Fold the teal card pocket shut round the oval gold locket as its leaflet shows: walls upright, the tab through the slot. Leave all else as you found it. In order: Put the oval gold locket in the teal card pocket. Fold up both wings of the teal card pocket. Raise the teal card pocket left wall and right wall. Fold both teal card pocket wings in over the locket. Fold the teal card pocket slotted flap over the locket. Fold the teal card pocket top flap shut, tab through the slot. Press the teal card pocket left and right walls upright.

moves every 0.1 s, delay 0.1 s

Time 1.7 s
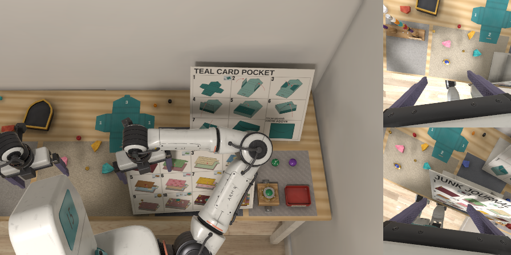C564 R463782347500600500596500528128e537727346 L380791346500600500596500528128e323741300

hold
R500497500 L500497500
R500491500e500491500 L500491500e500491500
R500483500e500482500 L500483500e500483500
R500477500e500478500 L500477500e500478500
R500475500e499478500 L500475500e501477500
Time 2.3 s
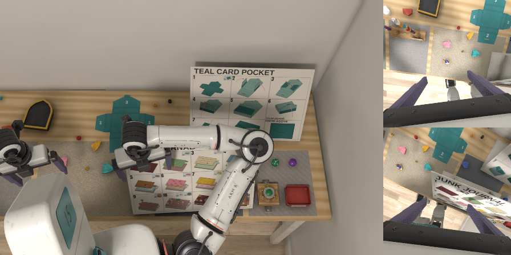C564 R463775347500600500596500528128e537721346 L380784346500600500596500529128e324735300

R500477500e499479500 L500477500e501478500
R500480500e500480500 L500480500e500480500
R500480500e500480500 L500480500e500480500
R500481500e500480500 L500481500e500481500
R500486500e501482501 L500486500e499483500
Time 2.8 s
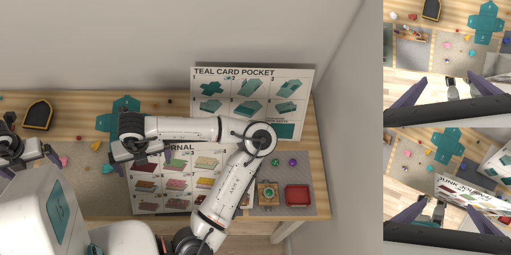C564 R463763347500600500596500528128e537709346 L380772346500600500596500528128e324723300

Re501490501 Le499491500
hold
hold
hold
hold
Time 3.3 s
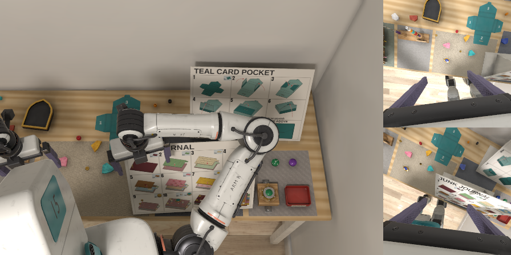C564 R463762347500600500596500528128e537707346 L380771346500600500596500528128e323721300

B501500500
B509500496
B524500490
B539499485
B548499481
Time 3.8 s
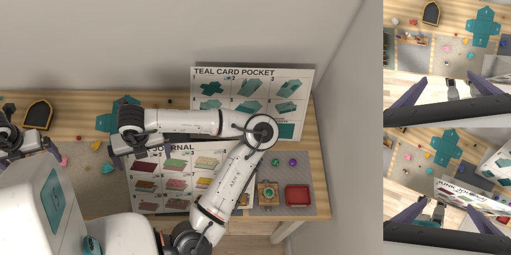C564 R462762355500600501597500526128e537707353 L380771356500600501597500526128e322721312

B551499480
B547500481
B537500485
B522500491
hold
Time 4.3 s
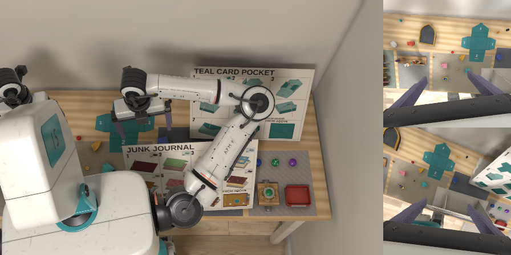C564 R463762376500600500598500520128e537707368 L381771383500600499598500520128e320721341

hold
hold
hold
hold
hold
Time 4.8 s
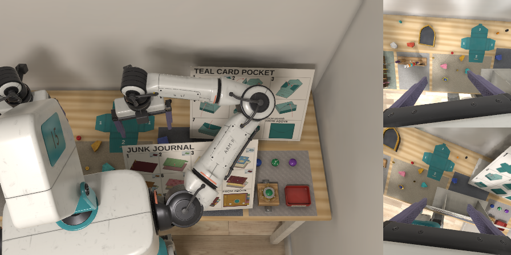C564 R463762375500600500598500520128e537707368 L381771382500600500598500520128e320721341

hold
L500505492500494500460
L499510483500487500460
L498514474500485500460
L498517467500485500460
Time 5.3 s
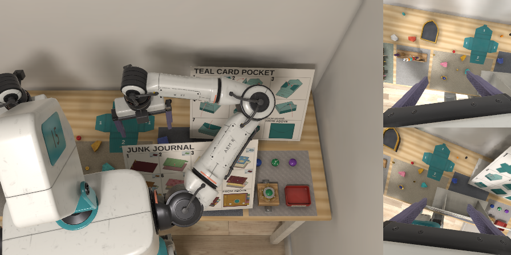C564 R463762375500600500598500520128e537707368 L380775375500600500594500535101e317722338

L498521461499485500466
L498524459499485500500
L498530462500485500500
L499536469500485499500
L499542480499485499500e493516490
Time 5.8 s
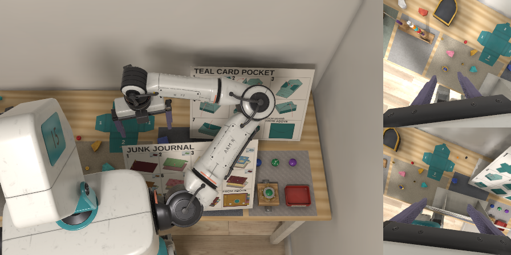C564 R463762375500600500598500520128e537707368 L379790355500600501580499560067e309729329

L499547490499484500500
L500549497499484500500
L500548499500485500500
L500543500500486500500
L500537500501486500500
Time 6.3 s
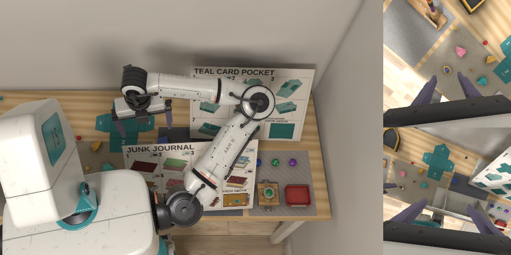C564 R463762375500600500598500520128e537707368 L379816352500600499559501581067e309741328

L500529500501487500500
L500520500500488500500
L500512500500489500500
L500506500500491500500
hold
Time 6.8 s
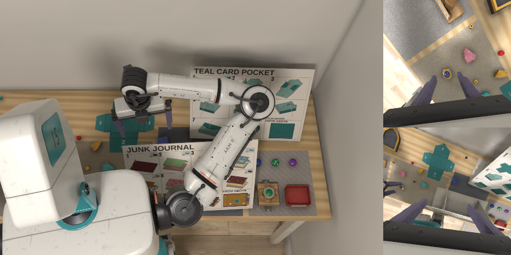C564 R463762375500600500598500520128e537707368 L379826352499600500539501592067e309747327

hold
hold
hold
L500508500
L500516500501501500500
L500519500501502499500
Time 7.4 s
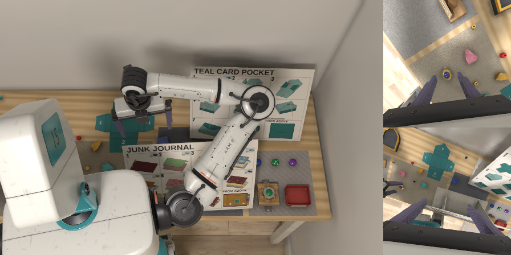C564 R463762375500600500598500520128e537707368 L379830352499600500539500592067e310749327

L500517500500502499500
L499511500
L500506500500501500500
Le501497502
hold
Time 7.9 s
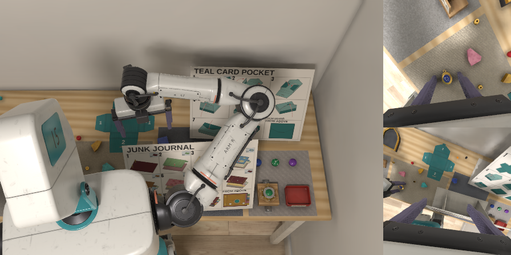C564 R463762375500600500598500520128e537707368 L379835352500600500541500591067e310751327

L500500500500500500461
hold
hold
hold
hold
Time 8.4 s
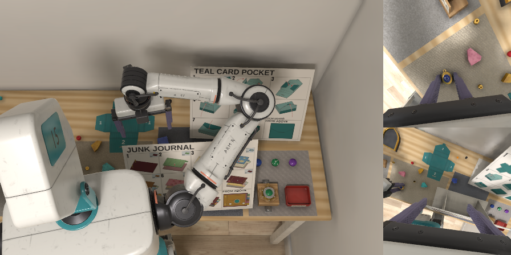C564 R463762375500600500598500520128e537707368 L379835352500600500541500591032e310751327

L500500500500500500494
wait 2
R501503506500501500460 L500491500500504500500
R502506513500501500460 L500481500500508500500
R503509520500501500460 L501472502500509500500
R503511525500502500500 L504467506500509500500
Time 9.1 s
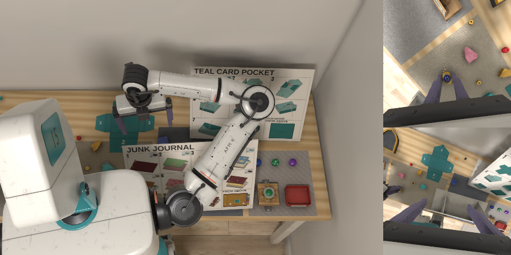C564 R464764381500600500598500518127e537709369 L379828352500600500550499587031e309747327

R504512530500502500460 L512469516500509500500
R505513533501502500460 L521476526500510500500
R505515534501502500460 L527487534500511500500
R504515534501502500460e497505504 L529496538500512500500
R504514534501502500460 L529500538500512500500
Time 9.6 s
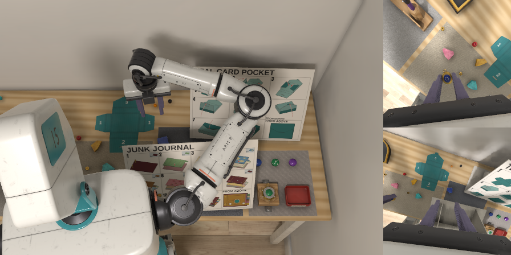C564 R466772398500600499599500514026e536714372 L391817367500600500566500575031e320742342

R504514534501502500474 L530500538501513499500
R505516533501502500500 L530499539502513499500
R504519531501502500500 L529499539502513499500
R503524525501502500500 L529500538502514499500
R503529519501503500500 L529501538502514499500
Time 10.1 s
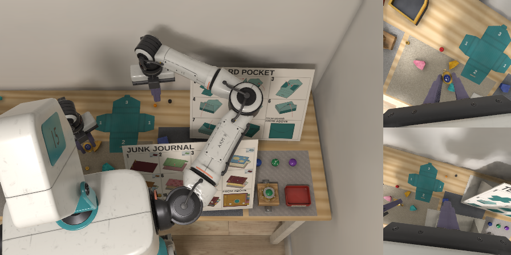C564 R468782415500600499599500511000e532719376 L407817388501600500583499556031e339743355

R502533512 L530500539502514499500
R500536505500502500500e498510503 L530500539502514499500
R500537501500502500500e498511503 L529500539502513499500
R500536501501502500500 L528502538502513500500
R500536500501502501500 L527509536502513500500
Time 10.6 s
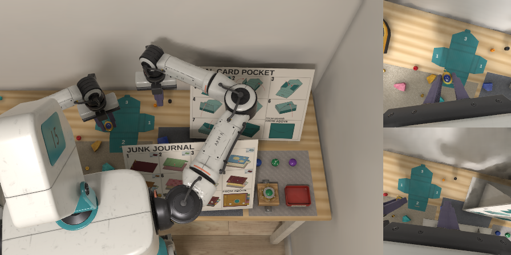C564 R469802419501600500600499506000e531726377 L424817409502600500595498532031e363743363

R500536500501502501500 L524518532502513499500
R500532500500502500500 L515527522502512500500
R499527500500502500500 L506532511502511500500
R499521500 L501530505502511500500
R500515500500501500500 L499524502501510501500
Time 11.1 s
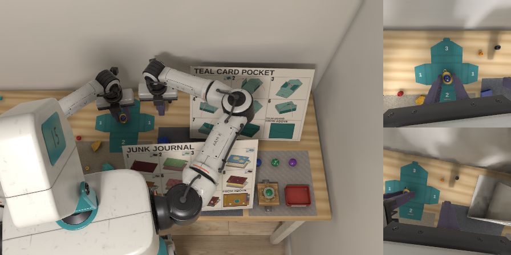C564 R469818419500600500600500503000e529733379 L431831418503600501600497509031e380750362

R501509500500502500500 L499514501500508502500
R500504500 L500507500499506503515
L500503500
hold
hold
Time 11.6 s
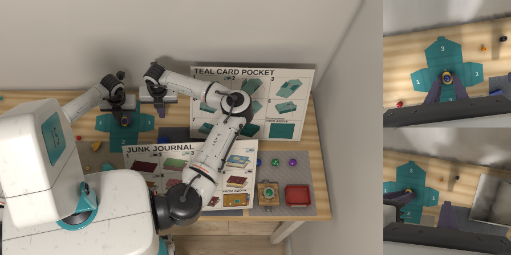C564 R469821419500600500600500501000e529734379 L431835419500600500600500500046e385751361

hold
hold
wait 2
R499502499 L499492499501500499500
R497505499500500499500 L498484498501500498460
R494507499 L490480498501500498460
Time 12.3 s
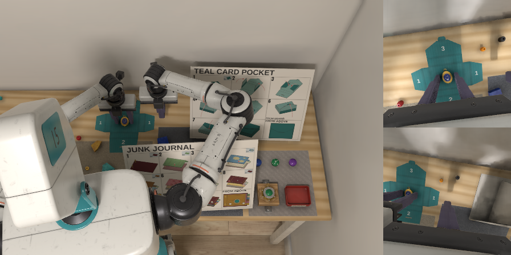C564 R468822418501600500600499501000e528735379 L431831418501600502600499501046e381750362

R493508499 L480482499500500499460
R494510499 L469488499500500500500
R494511500 L463496499499500501467
R494512500 L459500500
R496513499500500499500 L459502500499500501500
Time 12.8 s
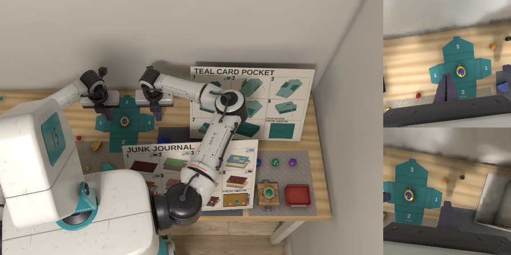C564 R465828418501600500600499501000e525737381 L414826418501600502600499501002e363746362

R497512499 L462504499499500502500
R498511500 L467508499
R500510500 L478513500499500502500
R500508500 L488516500
R500505500 L496514500499500502500
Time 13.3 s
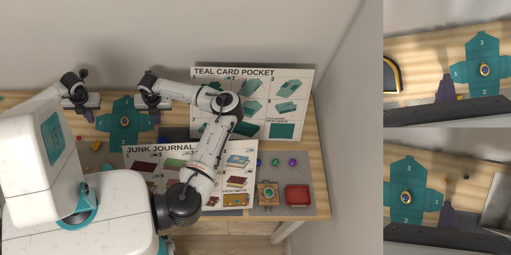C564 R464833418502600500600498501000e523740381 L399831418499600501600501500000e354748360

R500503500501501499500 L499510500
R500504500 L501507500
R500506500500500500500 L500506501
L500504500
hold
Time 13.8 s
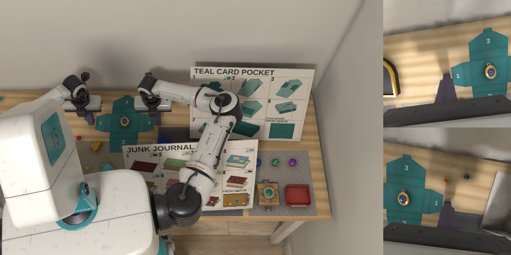C564 R464835418503600500600497501000e522741382 L399835418498600500600502501000e356750360

hold
R497502500 L503502500
R494501500 L505501500
R493500500500500501500 L506501500500500499500
R496499500 L504500500
R499497500500500501500e501496500 L503497500500500498500
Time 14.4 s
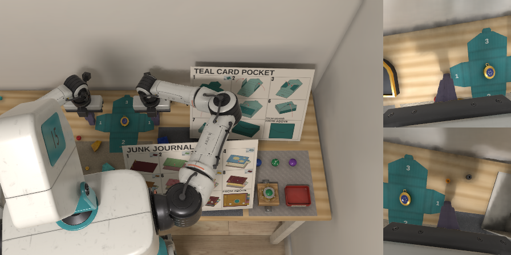C564 R462835418502600500600498501000e521741382 L400835418498600500600502501000e356750360

R499494501500500502500e502493500 L504494500
R497490501e503495499 L504490500500500498500
R496487500500500502500e503496499 L505487500
R493485500e501493500 L507485500
R491485500 L509486500
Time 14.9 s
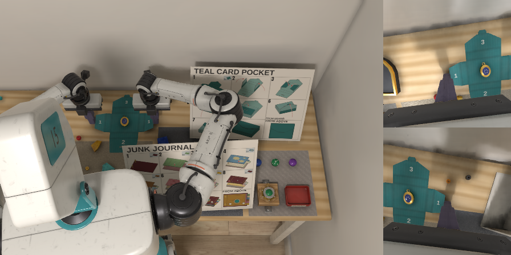C564 R462831418500600500600500500000e522738382 L401831418499600500600501501000e355748361

R489489500 L511489500
R487493500 L513493500
R486498500 L515498500
R486503500 L514503500
R488507500 L512506500
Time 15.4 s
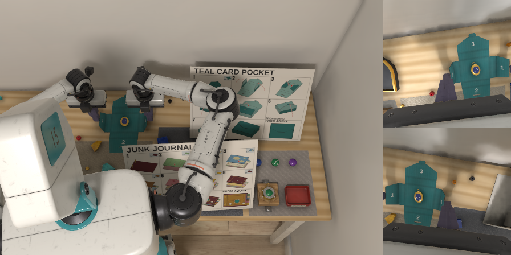C564 R455826418500600500600500501000e518737384 L407827418500600500600500501000e360746362

R490508500 L510508501
R496510500 L504510501
R503512500 L498512500
R505512500 L494513500
R504511500 L495511500
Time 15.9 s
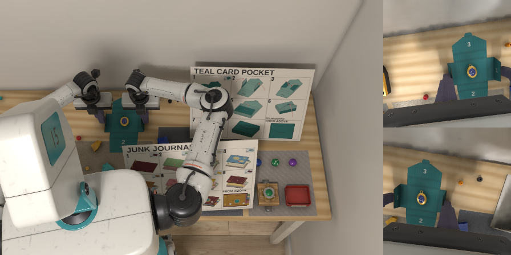C564 R453832418500600500600500501000e516740384 L410832418500600500600500501000e362749362

R502509500 L498509500
R500507500 L501506500
R497503500 L503503500
R496500500 L504500500
R497498500 L504498500
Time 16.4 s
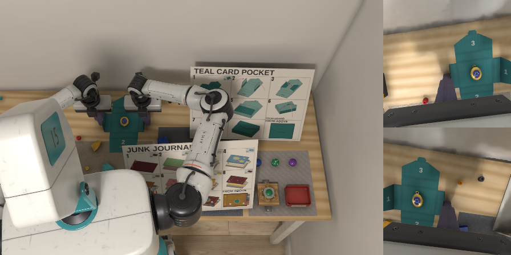C564 R453835418500600500600500501000e515742384 L409835418500600500600500501000e363751361

R498496500 L503496500
R497494500 L504494500
R495493500 L505493500
R494493500500500502500 L507493500500500498500
R492493500500500503500 L509494500500500496500
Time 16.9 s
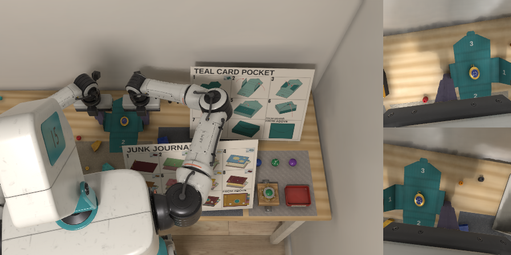C564 R452833418500600500600500500000e515741384 L410833418499600500600501501000e363749362

R491495500500500504500 L510495500500500496500
R489497500500499505500 L511497500500500495500
R489499500500499505500 L512499500500500495500
R490501500500500505500 L510501500500500496500
R491501500500501505500 L509501500500500496500
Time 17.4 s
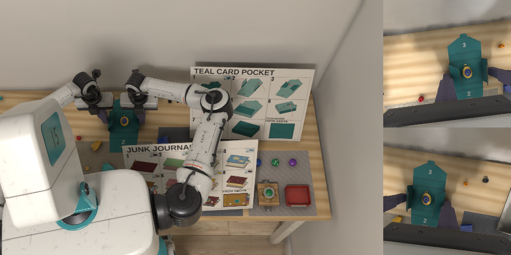C564 R448831418493600500600507501000e516741384 L415831418507600500600493501000e363750362

R493502500500500504500 L508502500500500496500
R495502500500500503500 L505502500
L502501500
L501500500500500499500
hold
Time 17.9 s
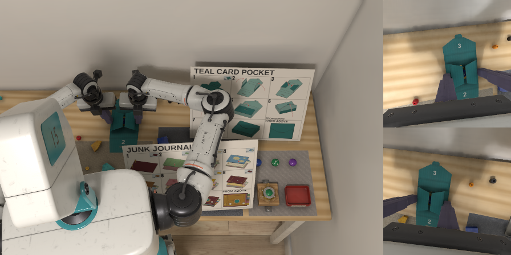C564 R445832418488599500599512501000e516742384 L417832418511599500599489501000e363751361

hold
hold
R504498500499500499500 L496498500500500501500
R509496500499500497500 L491496500500500503500
R514496501499500496500 L485495500500500503500
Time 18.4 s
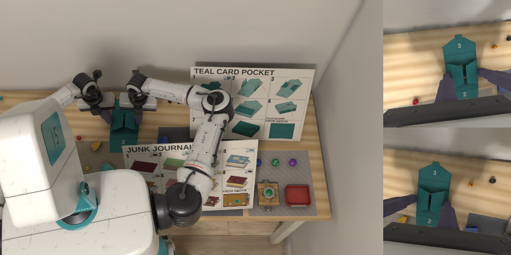C564 R446831418489599499599511501000e517741384 L416831418510599500599490501000e362750361

R516495501499500497500 L484495498500500503500
R511492501498500497500 L487494492500501503500
R505488500498500497500 L492492484499501503500
R502484501498500498500 L496491475
R500481502498500498540 L502491468499500501500
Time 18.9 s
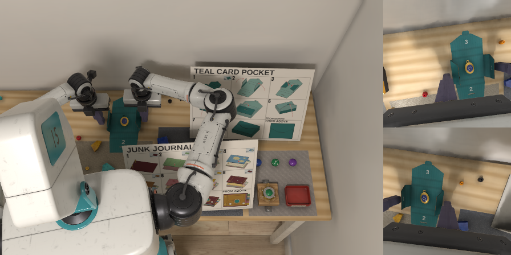C564 R452826418495600496600505500000e518738384 L410827413505600500600495500000e353747360

R495479504497500498540 L513494464499500501500
R488480507497500498540 L524497463499500502500
R482487509498500499540 L530500464
R477496509498500499540 L532502465
R475501509498500499540 L531506468499500501500
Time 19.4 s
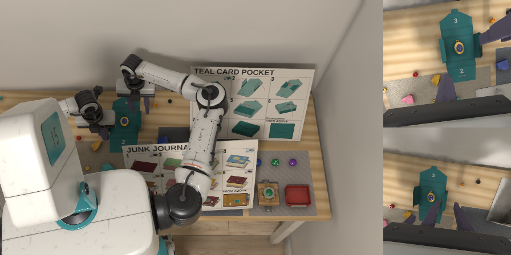C564 R446817422497600492600503500061e507736387 L421825393502600499600498500000e354747360

R475503508498500499540 L527509473
R478504507498500499538 L519514481498501500500
R481503506498500499500 L510518489
R485502505 L505516496499500500500
R489502504499500500500 L502511499
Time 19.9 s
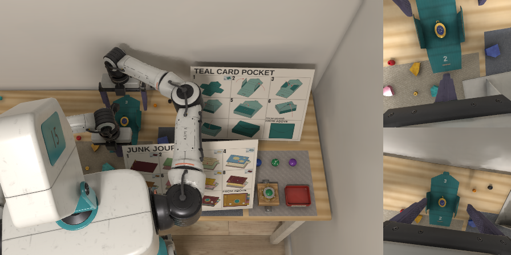C564 R434818426499599487600501500128e491738388 L431832382501600498600499499000e361751361

R494502502499500500500 L500508500
R497501501499500499500 L500506500
L500503500
R500500500500500500500 L500502500
hold
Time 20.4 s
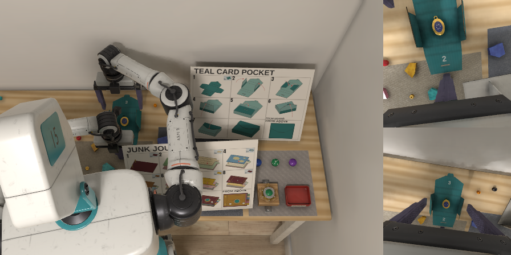C564 R431819426500599485600500500128e487739388 L431835382501600497600499500000e361752361

hold
R500508501 L500502500500500500500
R500515501
R500519500
R500519500
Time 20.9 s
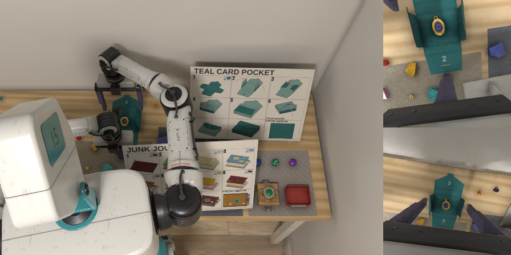C564 R431823426500599485600500500128e486742387 L431835382501600498600499500000e361752361

R500514500
R500507501
R500503501
hold
hold
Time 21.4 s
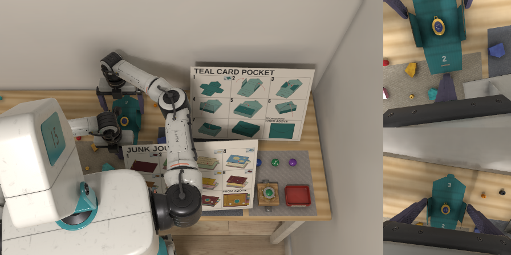C564 R431829426500599485600500500128e485744387 L431835382501600498600499500000e361752361

R500500500500500500462
hold
hold
hold
hold
hold
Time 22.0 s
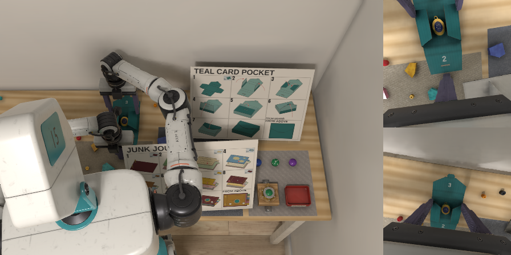C564 R431828426500599485600500500090e485744387 L431835382501600498600499500000e361752361

hold
R500502500
R500503500
R500504500
R500505500500500500520
hold
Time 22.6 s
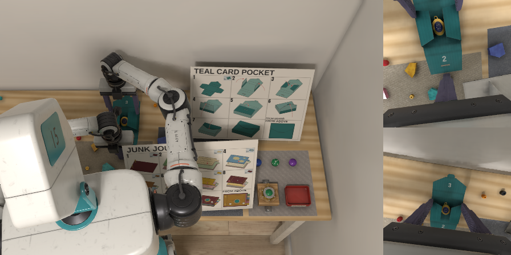C564 R431829426500599485600500500090e485745387 L431835382501600498600499500000e361752361

R500504500
hold
hold
hold
hold
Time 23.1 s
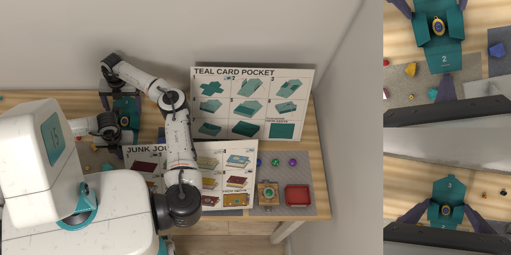C564 R431829426500599485600500500110e485745387 L431835382501600498600499500000e361752361

hold
hold
R501504500
hold
hold
R500504500
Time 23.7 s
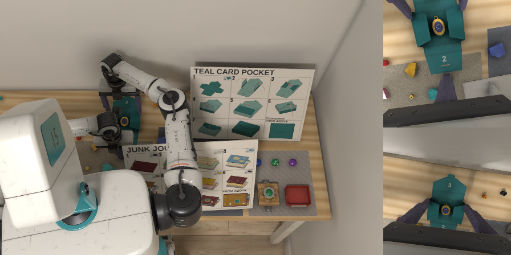C564 R431829426500599485600500500110e485745387 L431835382501600498600499500000e361752361

hold
hold
hold
R500504500500500500496 L500501504
R500505500 L500501507
L500500508501500500500
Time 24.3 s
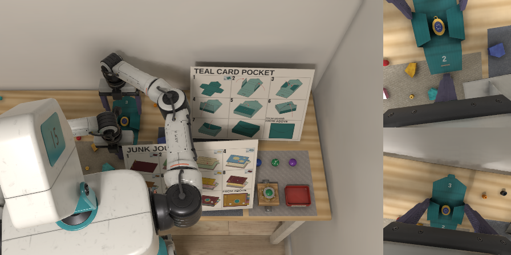C564 R431829426500599486600500500110e484745387 L431835383501600497600499500000e362752361

L500499505
L500497505502500500500
L500493505
L500488506502500500500
L500485507503500500500
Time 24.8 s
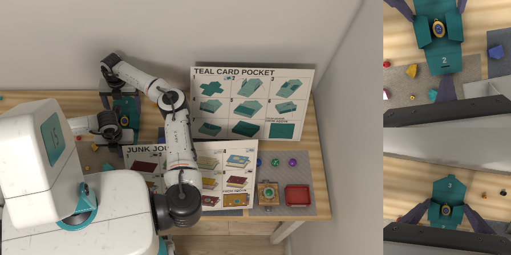C564 R431829427500599486600500500106e484745387 L432833384501600498600499500000e361751361

L499483509503500499500
L499481511503500498500
L499481513504500497500
L499484514504500496500
L499487514504500495500
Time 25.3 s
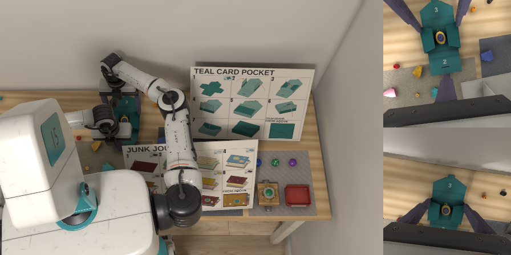C564 R431829427500599486600500500106e484745387 L431824388504600503600496499000e358746361

L499490514504500494500
L499494515505500493500
L499498515505500492500
L499504515504501491500
L499509514504501490500
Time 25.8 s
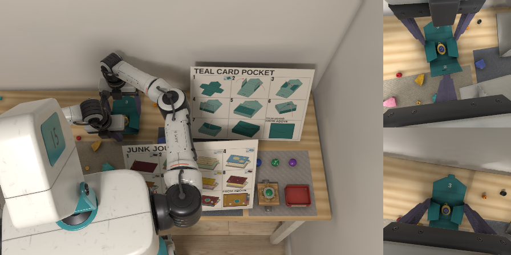C564 R431829427500599486600500500106e484745387 L431820396517598512599483498000e349747359

L498513509503500490500
L498515504501500491500
L499514502501500491500
L499512502500500491500
L498509502499500492500
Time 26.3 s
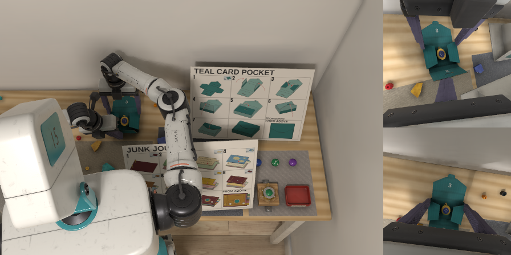C564 R431829427500599486600500500106e484745387 L431826399535593515594465496000e341754353

L498503506499500493500
L500497507499500494500
R501505499 L500495510499500494500
L500496513499500495500
L499499514499500496500
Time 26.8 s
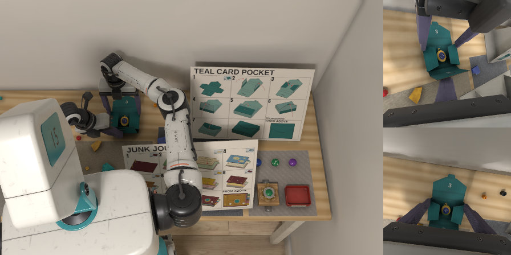C564 R431829427500599486600500500106e484745387 L430826402546588513589454497000e338757351

L500501513499501496500
L500504512498501497500
L500505509499500498500
L500505506500500498500
L500505505
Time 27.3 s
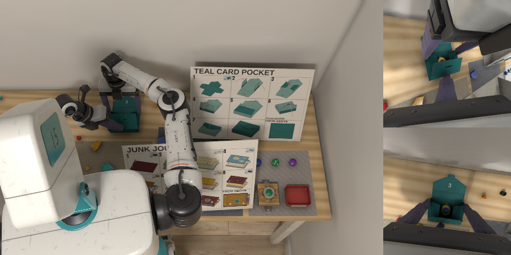C564 R431829427500599486600500500106e484745387 L430827408552585510586448497000e340760351

L500507504
hold
hold
R500497501503500500500 L500506502495501498500
R500490505506500501482 L500507502492502496500
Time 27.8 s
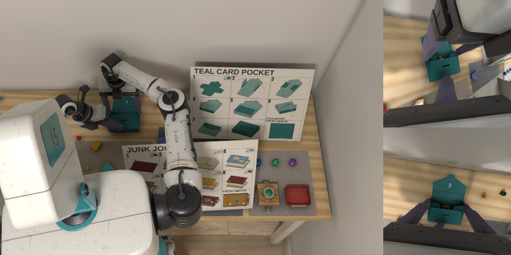C564 R431829427500599487600500500106e486744387 L430828408553584509585447497000e341761351

R500489519507500501500 L500507501494501497500
R500495531508500500500
R499502538508500500500 L500507501
R499509539507500500500
R499515530507499500500
